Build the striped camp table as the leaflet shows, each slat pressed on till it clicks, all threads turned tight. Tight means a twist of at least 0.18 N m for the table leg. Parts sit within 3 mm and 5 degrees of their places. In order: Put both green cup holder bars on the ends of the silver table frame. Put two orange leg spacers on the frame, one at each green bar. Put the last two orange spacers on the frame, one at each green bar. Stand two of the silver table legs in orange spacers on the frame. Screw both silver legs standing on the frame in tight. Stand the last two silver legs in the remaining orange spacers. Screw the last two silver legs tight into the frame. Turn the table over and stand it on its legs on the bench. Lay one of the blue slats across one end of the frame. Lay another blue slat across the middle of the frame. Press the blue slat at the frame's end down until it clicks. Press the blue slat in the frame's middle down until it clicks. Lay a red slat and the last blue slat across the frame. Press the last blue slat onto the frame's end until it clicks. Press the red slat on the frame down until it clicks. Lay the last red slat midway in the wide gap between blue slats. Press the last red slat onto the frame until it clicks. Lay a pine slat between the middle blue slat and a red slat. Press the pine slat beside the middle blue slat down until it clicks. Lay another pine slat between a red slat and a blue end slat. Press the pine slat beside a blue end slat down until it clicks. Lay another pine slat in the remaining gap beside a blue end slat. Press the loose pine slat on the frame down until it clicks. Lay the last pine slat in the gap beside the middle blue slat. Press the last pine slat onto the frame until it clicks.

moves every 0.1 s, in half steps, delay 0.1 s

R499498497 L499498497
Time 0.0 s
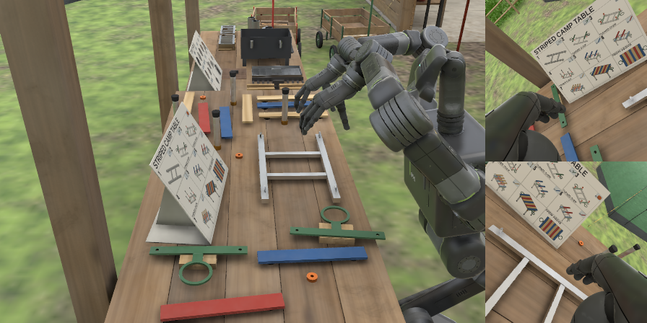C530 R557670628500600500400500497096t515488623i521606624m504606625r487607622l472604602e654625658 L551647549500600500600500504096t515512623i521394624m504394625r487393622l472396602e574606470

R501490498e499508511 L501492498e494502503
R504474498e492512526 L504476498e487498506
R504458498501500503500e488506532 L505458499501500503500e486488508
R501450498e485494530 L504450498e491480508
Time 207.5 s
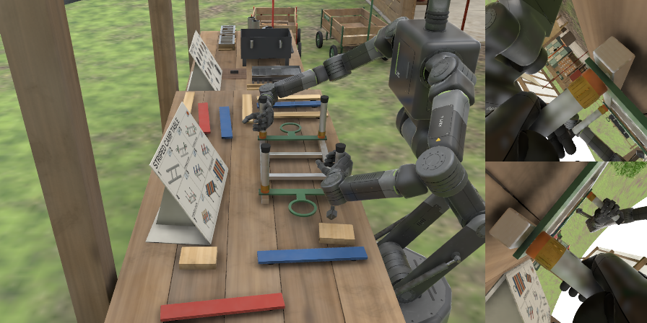C530 R503702665425506434566510426042t515518624i521575625m504576626r487576622l472578609e593671732 L563701593457505590410491458004t515482625i520464610m505462606r490461605l479458599e615655501

Ri501494501m499494502r498493501l499488500 Li499502497m500507491r501507491l503507493
Ri501487497m500488496r499488497l500488500 Li499501497m500506491r501506491l504506493
Ri501487497m501488496r500488496l500489499 Li500501497m500505491r501506491l504506493
Ri500488496m501488495r501488496l502489498 Li500501497m500503493r501505491l504505492
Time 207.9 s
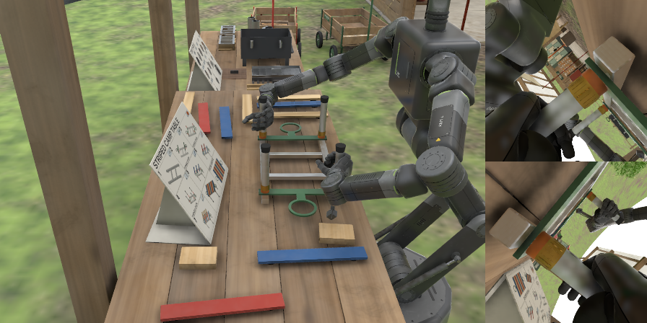C530 R503702665425506434566510426034t515518624i522567625m504568626r486567622l472567609e593671732 L563701593457505590410491458000t515482625i519468605m505471595r491471593l481467591e615655501

Ri499488495m501489494r502489495l503490497 Li500501497m500501495r500504491
Ri499488495m500489494r502489495l504490497 Li500501497m500500496r500502493l503502495
Ri499489494m500489493r501489494l504491496 Li500501497m500499496r500501495l504502494
Ri499489494m500490493r501490493l503491496 Li500501497m500499496r500500496l504501494
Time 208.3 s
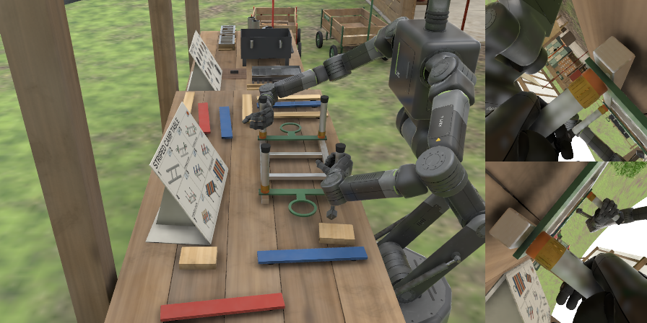C530 R503702665425506434566510426018t515519624i521550619m505552618r488552615l475554606e593671732 L563701594457505590410491458000t515482624i519469601m505473587r492476583l482473583e615655501

Ri498490493m500491492r501490493l503491495 Li500501496m500499496r500499496l504501494
Ri498490493m500491492r502491493l503492495 Lm500499496r499499497l504500495
Ri497493494m500492492r501492492l503492494 Li500500497m500499496r499498497l503500495
Ri500496495m501492491r501492492l503492494 Li500500496m500499496r499498497
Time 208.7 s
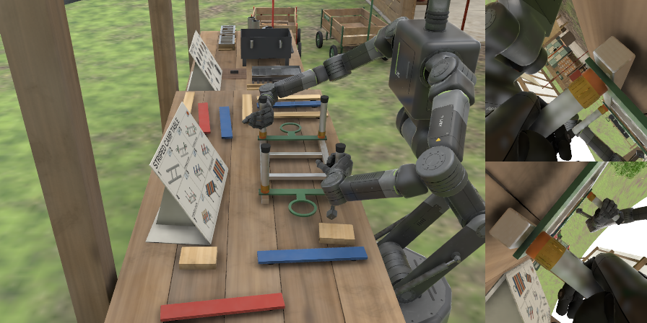C530 R503702666425506434566510426005t515519624i519537611m505540608r490539607l479543601e593671732 L564701594457505590410491458000t515482624i519470597m505472581r493476577l483474577e615655501

Ri500498496m501493491r501493491l504493493 Lm500498497r499498497
Ri501499497m500493491r501493491l504493493 Li500500496m500498497r499498497l503499499
Ri500499496m500494490r501494491l504494493 Li500500496m500498497r499498497
Ri500499496m500496492r501494491l504495493 Li500500496m500498496r499498497
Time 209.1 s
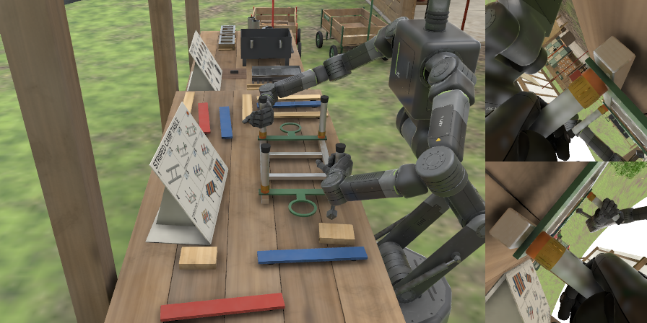C530 R503702666425506434566510426000t515519624i519532605m506530597r491529596l481533592e593671732 L564701594457505590410491458000t515482625i519471592m505470577r492474572l483474574e615655501

Ri500499496m500498494r500496491l504497494 Li500500496r499498497
Ri500499496m500500495r500497493l503499495 Li500500496m500498497r499498497
Ri500499496m500501496r500499495l503500496 Li500500496m500498497r499498496
Ri500499496m500501496r500500495l503500496 Li500499497m500498497
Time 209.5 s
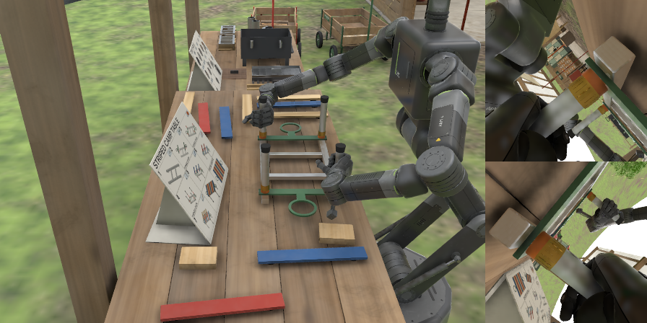C530 R503702665425506434566510426000t515518624i519531599m505526587r492524585l482527584e593671732 L564701594457505590410491458000t515482625i519470587m505468573r492471569l483474574e615655501

Ri500499496m500501496l503500496 Li500499497m500498497r499498496
Ri500499496m500501496r499501496l503500496 Li500499497m500498497
Ri500500496m500501496r499501496l503500496 Li500499496m500498497r500498497
Ri500500496m500501496r499501496l503500496 Li500499496m500498497r500498497
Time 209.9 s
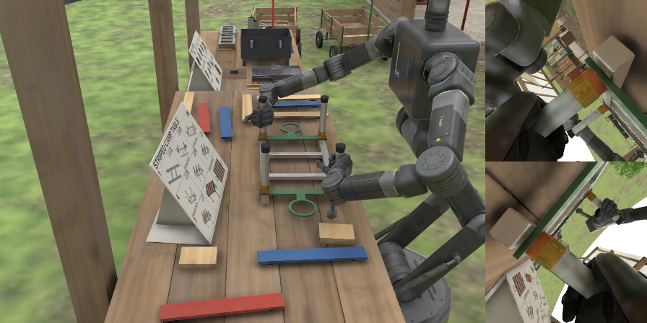C530 R503702665425506434566510426000t515518624i519529593m505528581r492524579l482527579e593671732 L563701594457505590410491458000t515482625i519469582m505465569r491469565l483474574e615655501

Ri500500496m500502496r500501496l503500496 Li500499496m500498497r500498497
Ri500500496m500502497r500501497l503500496 Li500499497m500498497r499498496
Ri500500496m500502497r499502497l503500496 Li500499497m500498497
Ri500500496m500502497r499502497l503501496 Li500499497m500497497r499499496
Ri500501496m500502496r499502497l502501496 Li500499497r499499496
Ri500501497m500502497r499502497 Li500498497
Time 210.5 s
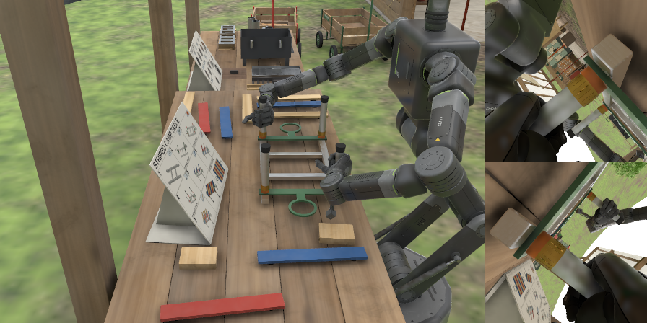C530 R503702666425506434566510425000t515519624i519530584m505532573r492527571l482527572e593671732 L563701594457505590410490458002t515482625i519467574m505463567r491467563l484473574e615655501

Ri500501497m500502497r499502497l502501497 Li500498497r499498496
Ri500501496m500502497r499502497l502501497
Rm500502497r499502497l501501497
Ri500501496m500502497r500502497l501501497
Rm500502497r500502498l501501497
Ri500501497m500503498r500502498l502502497
Ri500501497m500503498r499503498l502502497
R502498501498500499500i500502497m500503498r499503498l502502496
Ri500502497m500502497r499503498l502501496
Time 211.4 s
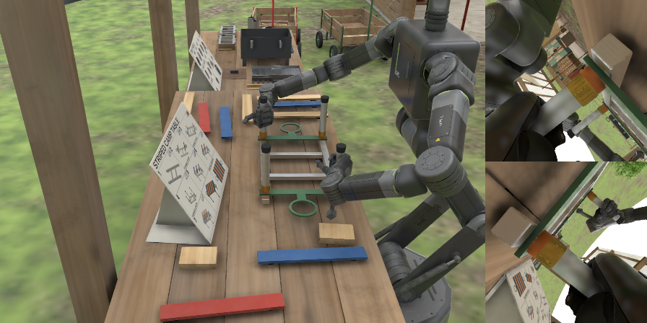C530 R503702665425506434566510425001t515519624i519533575m505537567r491533563l482531564e593671732 L563701594457505590410490458003t515482625i519465571m505463567r490467562l483473574e615655501

Ri501502497m500502497r499502498l501501496
Ri501502497m500502496r499502498l500501495
Ri501502497r498502498
hold
R502496501
R502490501 L503490499
R502478501499500502500 L503482499
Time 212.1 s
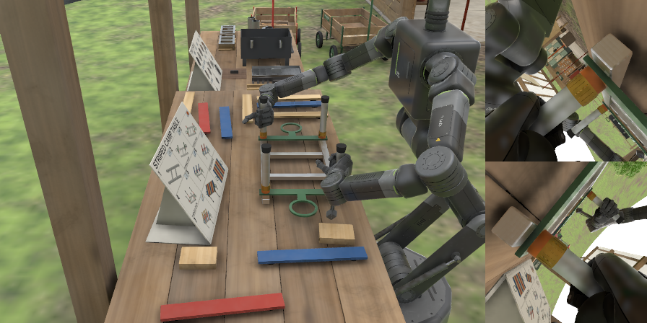C530 R503702665425506434566510425003t515519624i520536570m505537566r490533562l480532560e593671732 L563701594457506590410490458003t515482625i519465571m505463567r490467562l483473574e615655501

R502458501500500504500 L502470501500500504500
R502442501500500507500 L502462501499500509500
R506426501499500513500 L504460500499500513500
R508412502499500522500e511474529 L504460500500500521500
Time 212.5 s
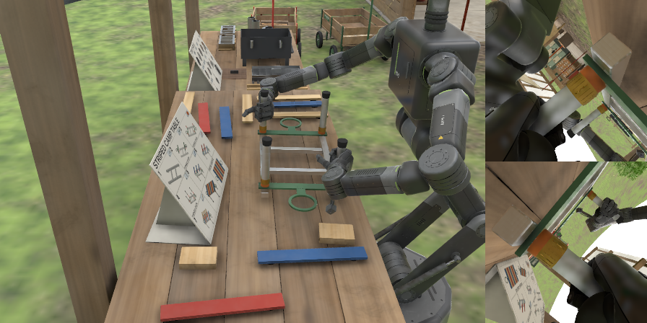C530 R503693665424502435565513425003t515519624i520536570m505537566r490533562l480532560e594669735 L563696594457503590410486458003t515482625i519465571m505463567r490467562l483473574e616652500

R511402501501500531500 L502468501498500531500
R515398502501500538500 L499480502499500538500
R524398502501500547500 L496494502501500547500
R531404502501500551500 L492508502501500551500
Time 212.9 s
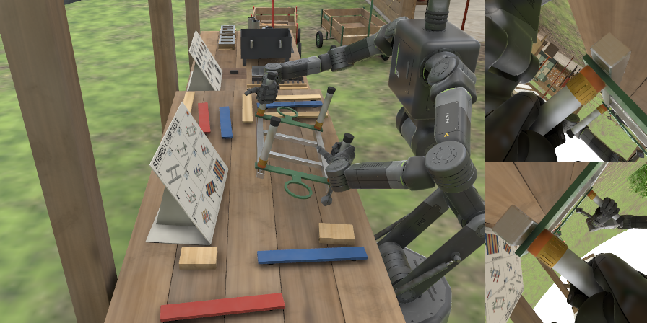C530 R505672666426483435559529425003t515519624i520536570m505537566r490533562l480532560e598665741 L563690594458492590417464458003t515482625i519465571m505463567r490467562l483473574e619650498

R540414502500500556500 L486520504499500555500
R547428502502498557500 L482530503499500555500
R555438501501498558500e538524506 L477534503499498557500
R558446499499498557500e541542493 L475532504499498557500e503544518
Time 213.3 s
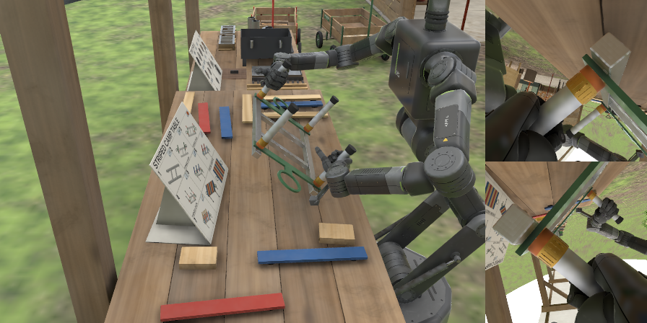C530 R515654666439455434542552426003t515519624i520536570m506537566r490533562l480532560e605664746 L560695594465474590438434457003t515482625i519465571m505463567r490467562l483473574e619654499

R563454499501498558500e543544490 L471528502498500556500e509552524
R569458500501498558500 L468524503498500556500e503550527
R572466500500498560500 L464520502498498559500e497540526
R574474499500498560500 L462516501498498559500e492536526
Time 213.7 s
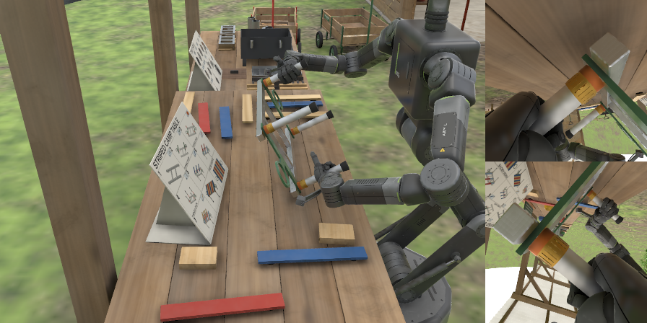C530 R529645666463435434517565426003t515519624i520536570m506537566r490533562l480532561e614672745 L553701595479461590471415456003t515482625i519465571m505462567r490467562l483473574e620665505

R574482499500498560500i500502497m500503498 L461512500498498559500i501498497m500497497r500497498e490536529
R576490500500496560500l501500499 L460508502498498559500e489534531
R576500500502496561500i500502497m500503499 L461502500497498558500r501497498e488530530
R574508499502496561500i500502497 L459498499497496558500i500498498e485528530
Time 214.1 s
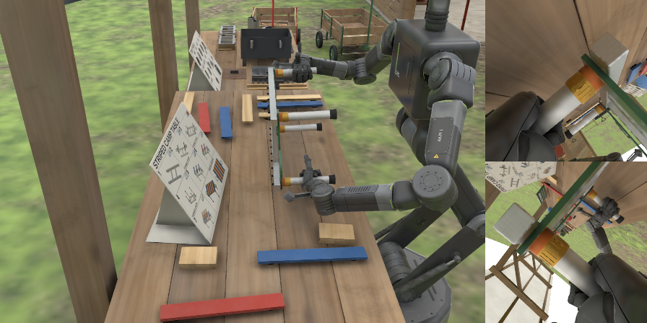C530 R546642666495425434489566426004t515519624i520538567m506538566r490533562l480532561e624679742 L545704595496455589511411456004t515482625i520463569m506462566r491466563l484473574e618673511

R573516498502496561500i500502498m499503498 L457492498497496561500i500498497m500498496r500498497e482526531
R570524499502496561500i500502498m499502497 L460488498497496561500i500498498r498498497e482524531
R564532500500494560500 L463482497496496560500e481520529
R562538501500494560500 L464478498496496560500e480516528
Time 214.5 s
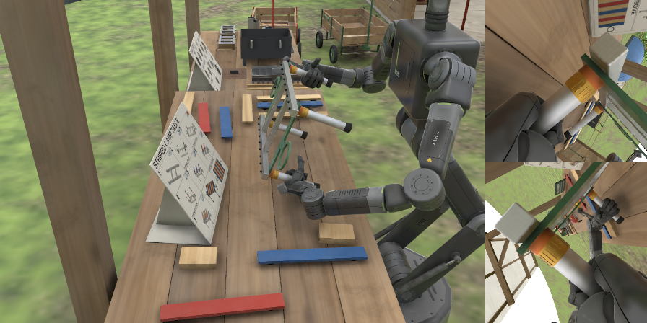C530 R563647666527430434463556426005t515519624i520539566m505538566r490533562l480532561e633686737 L537703595513457589548424456005t515482625i520462567m506462566r491466562l484473574e615680519

R556546502501496563500 L465472496495496562500i500498498m500497498r500498497e478514527
R549552503501496563500 L468470496496496560500e479512525
R543562502501494563500 L471470495495496562500i501498497e480510523
R536572502500494560500 L475474495494496559500m500498497e483508522
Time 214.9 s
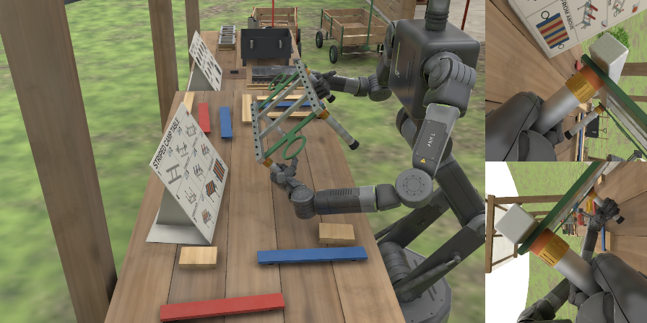C530 R575660667556448436444534424005t515519624i520539566m505538566r490534562l480532561e638692729 L530698594528468591577451459005t515482625i520461567m506462567r491466562l484473574e611683525

R528582504500496560500e495512481 L481478494494496559500e483508522
R519588504499496557500e488510484 L485484494495496557500e485508522
R512588502501496551500 L491492495494496550500e486506520
R506582501500498544500i501502497m501503497 L494500494494496543500e487504518
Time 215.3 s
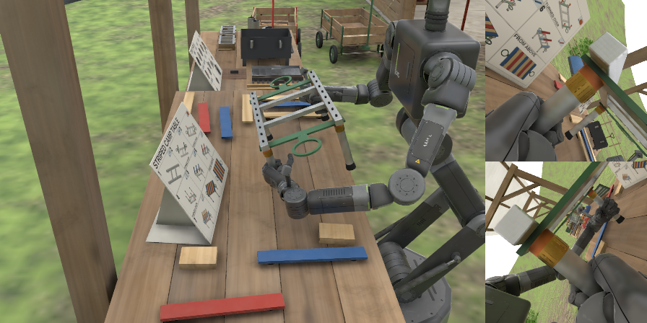C530 R580680668574473439438508422005t515519624i520539567m505538566r490534562l480532561e638695724 L526696593535483592592486462005t515482625i521461566m506462566r491466562l484473574e607685530

R502576501500498537500e481504489 L498508496495496534500e488504516
R501564503502498529500m502502497e479496509 L499512497497498526500e490506513
R501550503502498520500e485496510 L501514498496500519500e491504511
R502536501502500513500i500502497e490500501 L501514498496498511500e492502509
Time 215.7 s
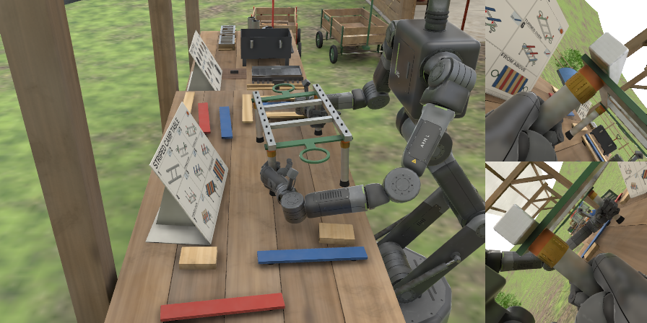C530 R581696668579490440439492421005t515519624i521539566m506538566r490534562l480532561e634696721 L525699592536493593593507464005t515482625i521461566m506462566r491466562l484473574e605686534

R501522498502500508500m500502497e494500499 L501512498e494500506
R503510499 L501508498498500503500e495500504
Le496498500
L503496499
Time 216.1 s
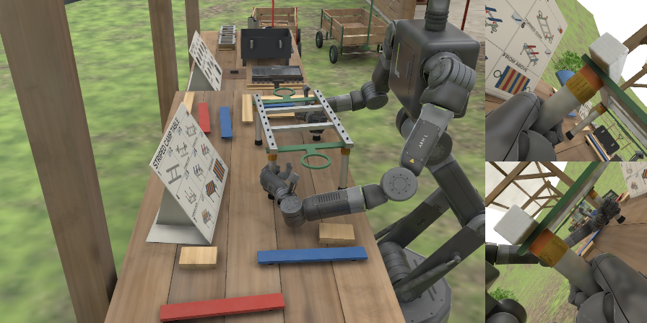C530 R581702668580493440440490421005t515519624i520539566m506538566r490534562l480532561e632697720 L525702592536494593593510464005t515482625i521461566m506462566r491466562l484473574e604687537

hold
hold
hold
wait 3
R503502499504502505500 L500502500498500503500
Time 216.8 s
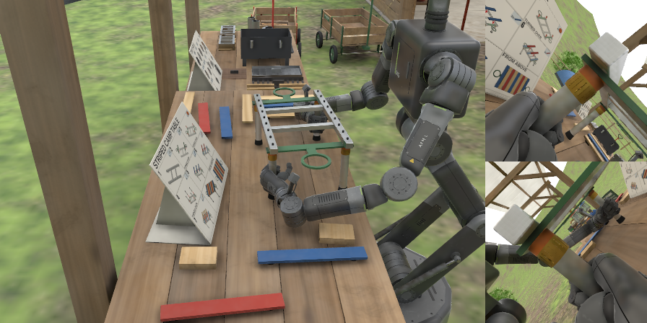C530 R581701668580493440440490421005t515519624i520539566m506538566r490534562l480532561e632697720 L525702592536494593593510464005t515482625i521461566m506462566r491466562l484473574e604687536

R503510499505502507500 L500508500499500506500
R502512501 L500512500500500504500
R502510501e494494510 L501510498
R502508501e495492518 L501508498
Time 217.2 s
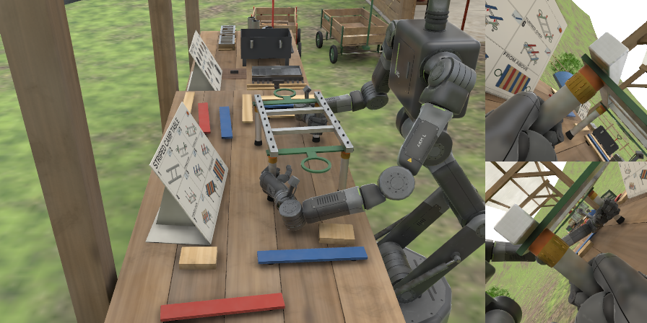C530 R581704668580495440440489421005t515519624i520539566m506538566r490534562l480532561e632697720 L525704592536494593593512464005t515482625i521461566m506462566r491466562l484473574e602687538

R502506501503500502500e496492516 L501506498
R502504501e497496510 L503506499
R502504501 L501502498
L501500498
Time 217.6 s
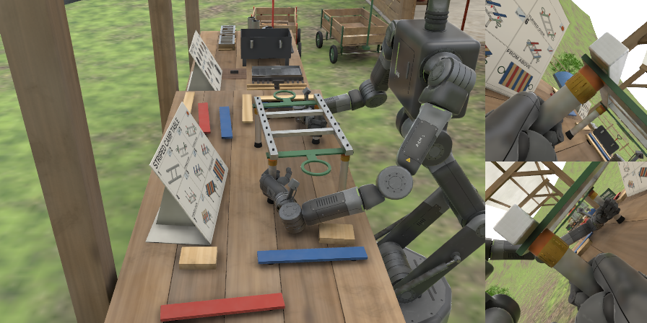C530 R581706668580496440440490421005t515519624i520539566m506538566r490534562l480532561e631695723 L525707592536494593593512464005t515482625i521461566m506462566r491466562l484473574e602687539

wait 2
R503500499 L501500498
R503502499 L501502498
hold
L501502498
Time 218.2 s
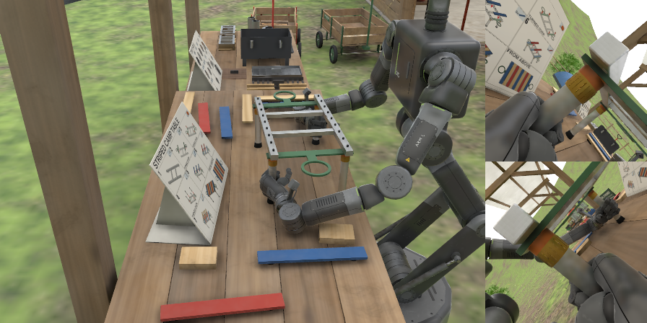C530 R581707668580496440440490421005t515519624i520539566m506538566r490534562l480532561e631695722 L525707592537494593593512464005t515482625i521461566m506462566r491466562l484473574e601687540

hold
hold
R502502501i500501499m500501499r500501499l501500499 L501502498503500499500i500499499m500499499r500499499l501500500
Ri500499500m500500499r499500500l499500500 Li499500500m500500499r500500499l499500500
Rt500499500i500501500m500501500r500501500 Lt500501500i500499500m500499500r500499500
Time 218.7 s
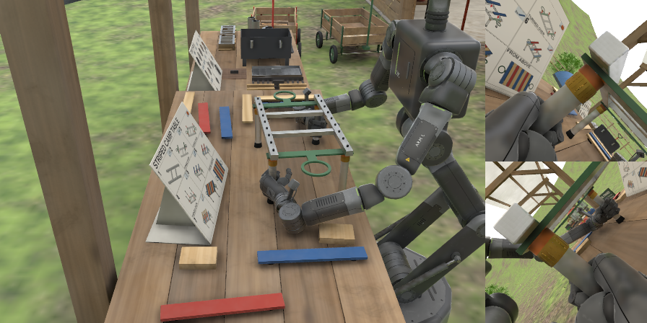C530 R581707668580497440440490421005t515519624i520539566m506538566r490534562l480532561e631695722 L525707592537494593592513464005t515482625i521461566m506462566r491466562l484473574e601687540

Rt500498500i500501500m500502500r499501501l499501501 Lt500502500i500499500m500498500r499499500l500499501
Rt500497500i500502500m500502500r500502501 Lt500503500i501498500m500498500r499498501l500498501
R503502499t500496500i500501503m500502504r499502504l500501504 Lt500504500i500499503m500498504r499498504l499497505
Rt500490501i501510538m499513536r499514537l499515534 Lt500510500i500489538m499487536r498486537l494475527
Ri501530554m498537553r498539554l495544545 Li501469554m499463552r496461554l492457533
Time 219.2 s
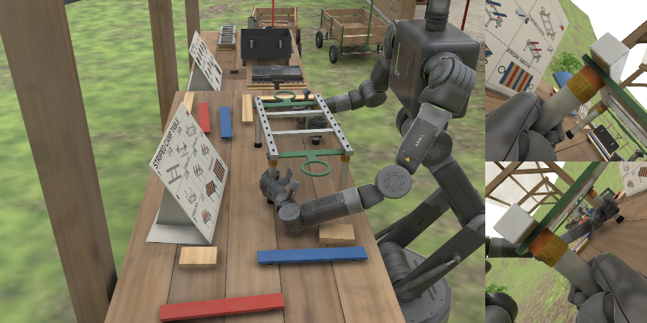C530 R581707668580497440440490420009t515515624i520539571m506539571r490534567l479532566e630695723 L525707592537494593592513464009t515485624i521461570m506461571r491466567l480471579e601687540

Rt500494500i501539545m499541545r499542545l494547537 Lt500506500i500458546m499459545r498457546l492454525
Rt500499499i500533519m499530520r499529518l496533513 Lt500501500i500469519m499470520r499471518l496470509
Rt500502499i500516504m499513505r499516505l500512501 Lt500498500i500485504m500487505r500484504l500485500
Ri500508502m500506502r499510502l500508499 Li500494501m500494502r500491502l501491499
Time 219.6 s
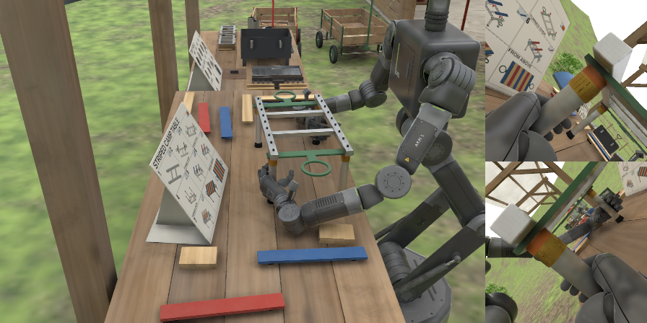C530 R581707668580497440440490421054t515508625i521577624m504578623r488574619l473578610e631695723 L525707592537494593593512464055t515492625i521423624m504422623r488425619l472421611e601687540

Rl499507499 Lt500499500i500495501r500492502
Ri500503501m500503501r500504500 Lm500497501l500496499
R498494503l499502500 L500496496i500498501r500498500
R489488512l500501500 L496490484
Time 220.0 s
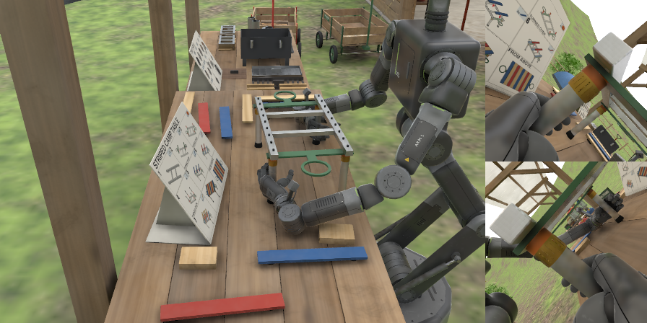C530 R581707668580497440440490421059t515510624i521583625m504583625r487584621l473586609e631695723 L525707592537494593593512464059t515491625i521417625m504417625r488416622l473414609e601687540

R474482522i500501500m500501500 L488482468i500499500
R460476530 L481476452
R449476537e450480515 L475478439
R440480544e437470522 L472484429
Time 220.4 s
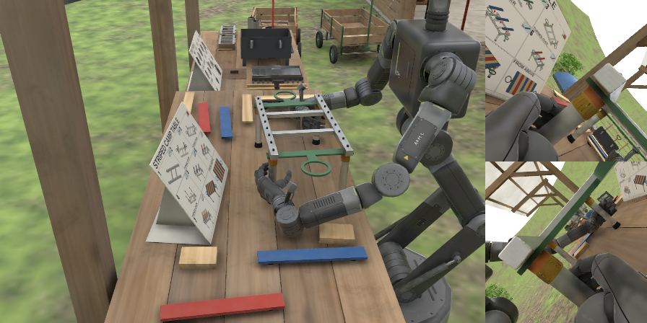C530 R574703674580497440440490421060t515510624i521584625m504584625r488584621l473586609e626694724 L522704584537494593593512464060t515491625i521416625m504416625r488416621l473414609e598685539

R444486542e439472514 L475488435
R459490532e456482505 L480492454
R475492520r500501501 L487494470
R486494513 L498492480
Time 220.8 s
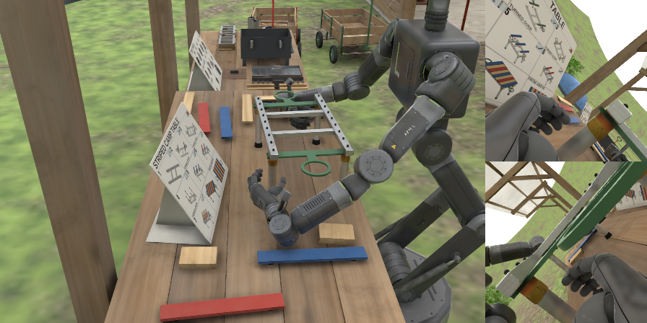C530 R563701681580497440440490421060t515510624i521584625m504584625r488584621l473586609e614689727 L517702572536494593593512465060t515491625i521416625m504416625r488416621l473414609e586675540

L502494492
hold
hold
hold
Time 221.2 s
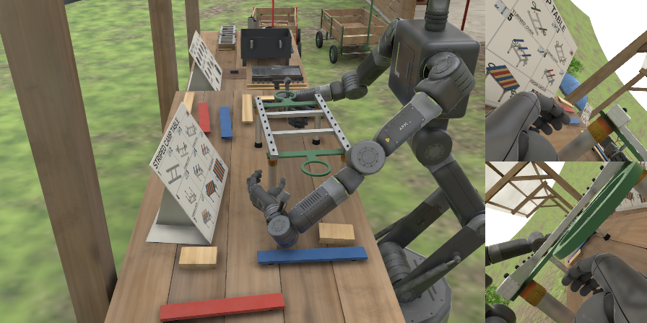C530 R562700683580497440440490421060t515510624i521584625m504584625r488585622l473586609e612688726 L516701570536494593593512465060t515491625i521416625m504416625r488416621l473414609e580669543

Lt500501500i500498500m500499500
Lt500507500i501492501m500495501r500509498l500503501
Lt500514500i502485500m501487501r500528486l503523498
Lt500518499i502485500m502482501r502541464l506544481
Lt500515498i502487498m502484499r502532452l506541460
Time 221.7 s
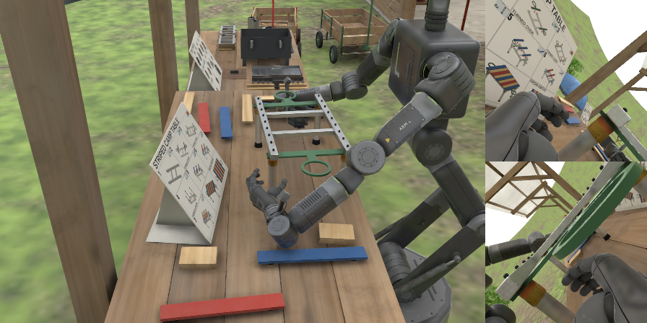C530 R562700682580497440440490421060t515510624i521584625m504584625r488585622l473586609e612688726 L516701570536494593593512465081t515501625i522404626m505407626r488437613l475430609e580669543

Lm501490499r502514462l502522456
Ll502504474
Ll500498490
Lr500500498l500499496
